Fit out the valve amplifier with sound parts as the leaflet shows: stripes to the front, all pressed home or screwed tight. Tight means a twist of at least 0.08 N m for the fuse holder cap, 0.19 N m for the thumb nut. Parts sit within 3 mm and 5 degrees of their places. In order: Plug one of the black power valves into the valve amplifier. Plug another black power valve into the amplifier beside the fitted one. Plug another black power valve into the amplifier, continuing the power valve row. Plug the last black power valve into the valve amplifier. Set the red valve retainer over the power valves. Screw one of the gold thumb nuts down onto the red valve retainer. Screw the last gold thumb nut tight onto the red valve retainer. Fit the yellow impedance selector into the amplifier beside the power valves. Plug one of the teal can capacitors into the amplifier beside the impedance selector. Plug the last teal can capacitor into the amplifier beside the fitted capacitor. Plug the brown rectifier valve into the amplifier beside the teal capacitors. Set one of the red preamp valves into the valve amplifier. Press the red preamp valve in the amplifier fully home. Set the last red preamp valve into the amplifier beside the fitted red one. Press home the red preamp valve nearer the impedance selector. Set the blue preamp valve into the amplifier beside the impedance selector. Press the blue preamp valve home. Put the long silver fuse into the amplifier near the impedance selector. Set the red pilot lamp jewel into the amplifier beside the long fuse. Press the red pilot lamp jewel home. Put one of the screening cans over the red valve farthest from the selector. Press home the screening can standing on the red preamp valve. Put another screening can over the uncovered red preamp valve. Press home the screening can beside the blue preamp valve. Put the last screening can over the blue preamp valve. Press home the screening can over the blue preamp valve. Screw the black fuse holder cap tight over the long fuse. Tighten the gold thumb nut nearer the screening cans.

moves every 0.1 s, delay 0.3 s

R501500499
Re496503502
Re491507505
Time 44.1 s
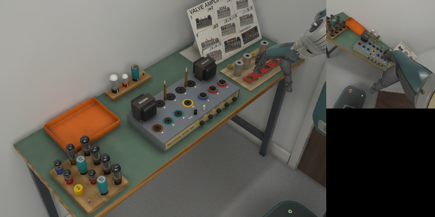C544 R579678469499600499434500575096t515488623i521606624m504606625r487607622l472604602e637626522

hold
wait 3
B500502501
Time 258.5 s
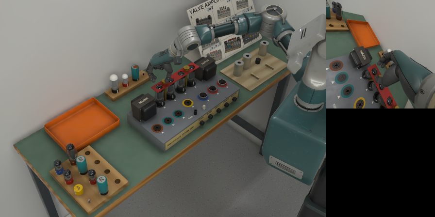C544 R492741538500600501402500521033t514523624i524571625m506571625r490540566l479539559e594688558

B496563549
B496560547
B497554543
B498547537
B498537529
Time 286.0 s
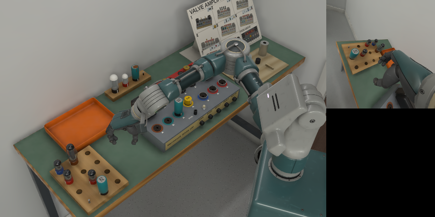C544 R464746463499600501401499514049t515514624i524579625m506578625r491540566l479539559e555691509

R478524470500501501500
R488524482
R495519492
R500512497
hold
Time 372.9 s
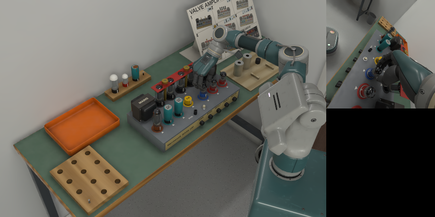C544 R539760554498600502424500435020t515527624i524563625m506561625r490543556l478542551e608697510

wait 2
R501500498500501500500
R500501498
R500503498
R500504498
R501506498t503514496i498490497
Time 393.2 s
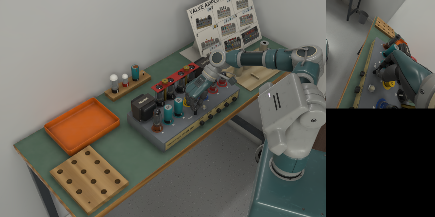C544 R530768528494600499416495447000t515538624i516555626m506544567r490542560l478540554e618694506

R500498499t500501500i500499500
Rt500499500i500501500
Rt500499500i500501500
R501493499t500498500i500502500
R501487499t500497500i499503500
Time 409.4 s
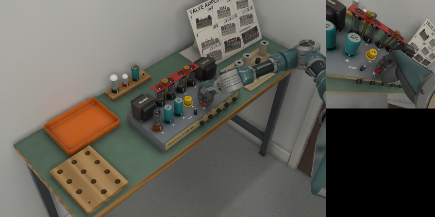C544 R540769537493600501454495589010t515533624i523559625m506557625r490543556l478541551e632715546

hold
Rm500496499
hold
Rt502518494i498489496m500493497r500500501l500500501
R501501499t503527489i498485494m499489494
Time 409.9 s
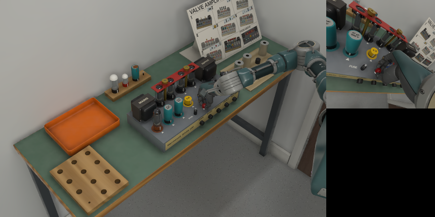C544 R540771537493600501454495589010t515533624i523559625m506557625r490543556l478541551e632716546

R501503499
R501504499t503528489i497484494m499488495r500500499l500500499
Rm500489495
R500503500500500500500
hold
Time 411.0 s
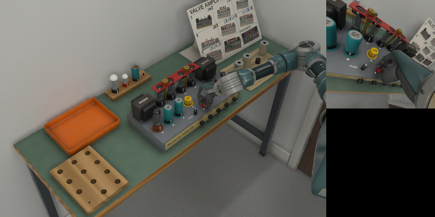C544 R540771537492600502454495589008t515534624i523558625m506556625r490543556l478541551e632716546

R501494498t500499500i499502500m500503500
R501489499t500498500i500502500m500503500
R501487499t500493499i500508499m500511500r500499504l501499503
R500490498t500491500i500511500m500512501
R504495493500500498500t500493500i500508500m500510500r500498507l501498506
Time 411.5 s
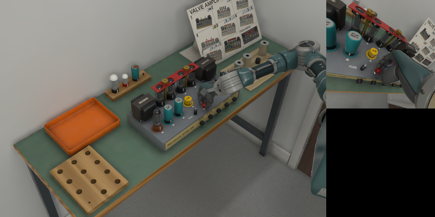C544 R540770537493600501454495589014t515531625i523561626m506558625r490543556l478541551e633716546

R511498485500500494500l500499503
R513500484500500493500m501502500r500500503
R507503490r500500502l500500502e498497501
R502505497r500500502e499499500
R501507499500500499500i501500500e501501500
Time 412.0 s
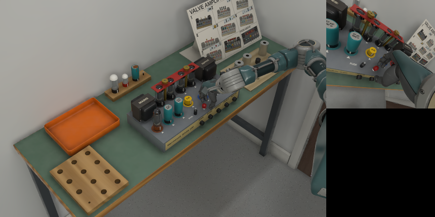C544 R543767535496600501454497589034t515522624i523571625m506571625r490541562l478539556e632715546

R501509499r500500502l501500502
R501512499r500499501
R501514498i501502501
R502517497
R502518497i501504502
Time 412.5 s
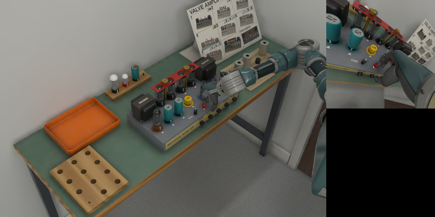C544 R544767533499600503454497589034t515522624i523570624m507572625r490541565l479539559e631714546

hold
Ri501505502
R502517497497499496500i501506503
hold
Ri502507503
R502514497t500495500i502514502m500506500
R502509498t500490500i502522501m500511500
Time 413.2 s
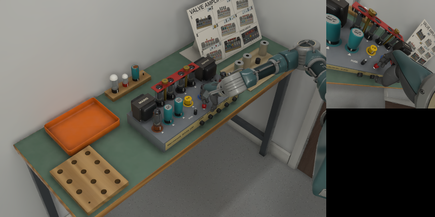C544 R544768533497600504454495589033t515522624i523569624m507572625r490540566l479539559e631715546

R501504498i502523501
R500499500i502524500
R500489502i500512499
R504473504499501500500t500499500i499494500
R511466511500502500500i499489500
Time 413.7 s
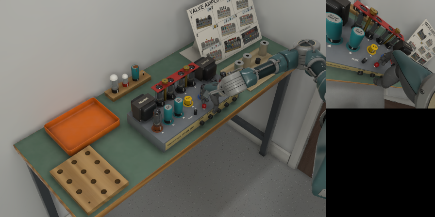C544 R545768532499600503453497588052t515514624i524580626m507581625r490540566l479539559e631715546

R519465524500504500500i499491500
R525470534500505500500
R529476539500506500500
R530482541500507500500
R530486543500507500500
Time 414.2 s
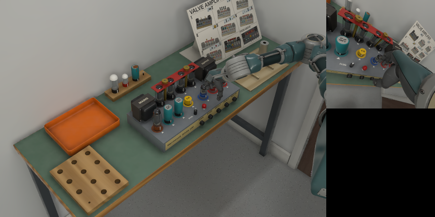C544 R550754541500600501457499590056t515511624i524583625m507582625r490540566l479539559e637709547

R531490543500507499500
R532492543500507500500
R532494543501507500500
R532495544501507500500
R532497544500507500500
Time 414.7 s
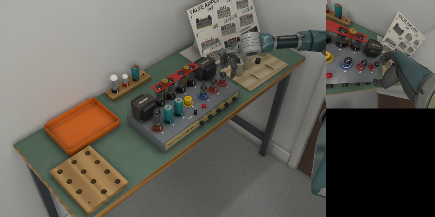C544 R566746565501600500469500595056t515511624i524583625m507582625r490540566l479539559e656700545

R532498544500507500500
R532500544501507500500e513496495
R532501544501507500500e510500496
R532502543501507500500
R531503543500507500500
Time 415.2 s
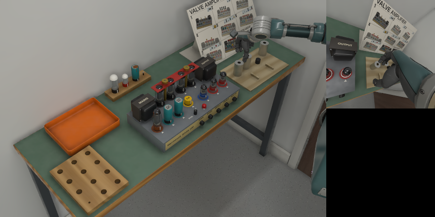C544 R582744587501600500480500598056t515511624i524583625m507582625r490540566l479539559e667694542

R531505543500507500500
R531507544501507500500
R532509543501506500500
R531511542501506500500
R531513542501507500500
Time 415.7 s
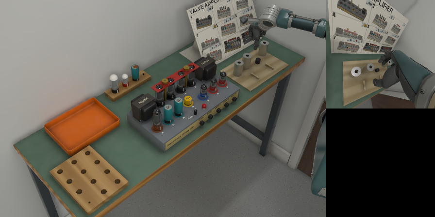C544 R598746612501600500493500600056t515511624i524583625m507582625r490540566l479539559e670694541

R530516541501507500500
R528521538501506500500
R524527533501505500500
R517529524501504500500
R508526511
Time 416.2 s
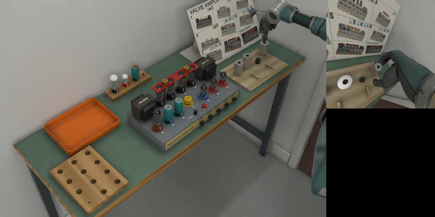C544 R616754638500600500507500600056t515511624i524583625m507582625r490540566l479539559e663698543

R503518502501501499500
R501507498
R500501497
hold
hold
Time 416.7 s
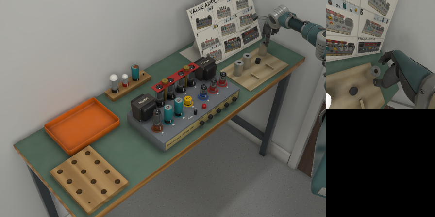C544 R623767648501600500511500599056t515511624i524583625m507582625r490540566l479539559e651705546

hold
hold
R499499496
hold
hold
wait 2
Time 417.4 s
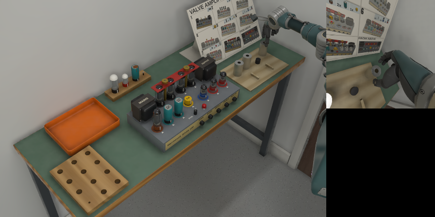C544 R622767647501600501511499599056t515511624i524583625m507582625r490540566l479539559e651705546

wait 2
R500505498t500504500i500495500m500495500
R500511499500500501500
R500514499t500504500i500495500m500495500
R501513498t500504500i500495500m500495500
R501507497t500504500i500495500m500495500
R501501497t500504500i500495500m500495500
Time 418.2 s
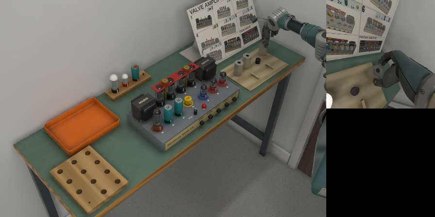C544 R622770648501600500511499599050t515514624i524579625m507579625r490540566l479539559e650706546

Rt500504500i500495500m500495500
Rt500504500i500495500m500495500
Rt500499500i500499500m500495500
Rt500504499i500498499m500498499
Rt501513498i499495499m500496498r500501498l500500498
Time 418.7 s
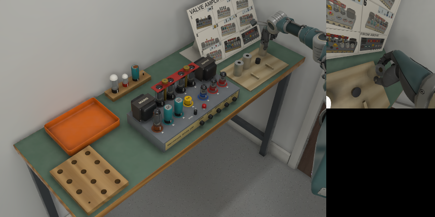C544 R622774648500600500511499599038t515519624i524572626m507572625r490540566l479539559e649708546

Rt502521495i499491498m499493497r500500497
Rt502521495i499490498m499492497l501500497
Rt501520495i499488497m499490497r500500497
Rm500490497r500500497l501500498
R501498497l500500498
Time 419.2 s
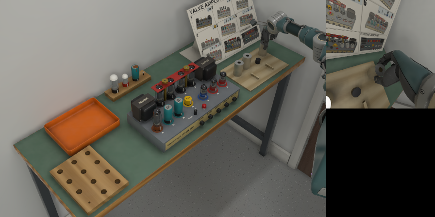C544 R622774648500600500511499599035t515521624i524571625m506570625r490540564l479539558e649708546

Rr500500497l500500498
hold
R501499497r500501497l500501498
hold
R500493497
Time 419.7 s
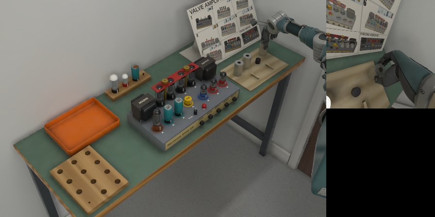C544 R622773648500600501511499599033t515521624i524571625m506569625r491540560l479539555e649707546

R498484495r499501498l500501498
R493474488
R485467478
R478464470r500502499
R473467466
R470471463
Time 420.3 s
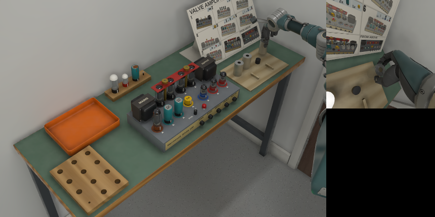C544 R621768646500600501511499599033t515521624i524570625m506569625r490541556l479541551e653704546

R469474462499500500500
R469476461
R468478460
R468479460
R468481460
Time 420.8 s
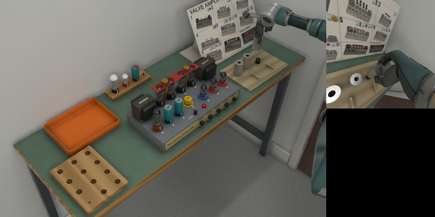C544 R607751628500600501512499599033t515521624i524570625m506569625r490543556l478541551e663697543

R467483459
R466484459
R466486459
R466487458
R467490458e477505506
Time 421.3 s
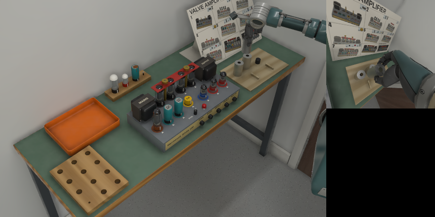C544 R589741607500600501512499599033t515521624i524570625m506569625r490543556l478541551e661697544

R467494458e475505506
R469501461e474506505
R474508467e478508503
R483514477e484505502
R492518488
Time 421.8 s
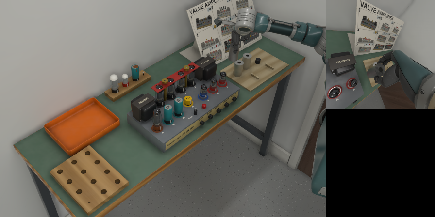C544 R573735587500600500512500599033t515521624i524570625m506569625r490543556l478541551e650701547

R498514495
R500507498
hold
hold
hold
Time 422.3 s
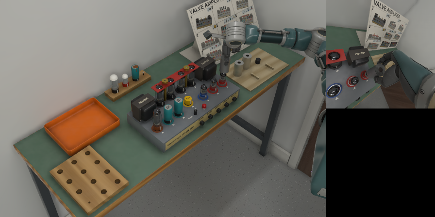C544 R563742575500600500512500599033t515521624i524570625m506569625r490543556l478541551e643704547

hold
hold
R501499500
hold
hold
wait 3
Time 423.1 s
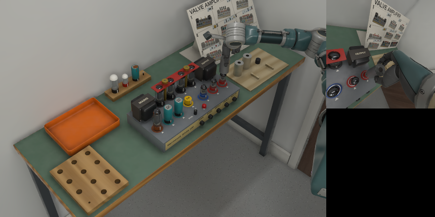C544 R563743575500600500512500599033t515521624i524570625m506569625r490543556l478541551e643704547

hold
R501500498501500501500t503520495i498487497m500491497l500501500
R501502498501500502500
R501508499
R500515499
R500522499
R501525499
R501524498
R501521498
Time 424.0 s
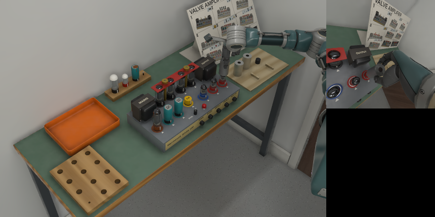C544 R563746575498600501512500599033t516521624i524570625m506569625r490543556l478542551e644704547

R501516498
R501511499
Rt501520496
R500501498
hold
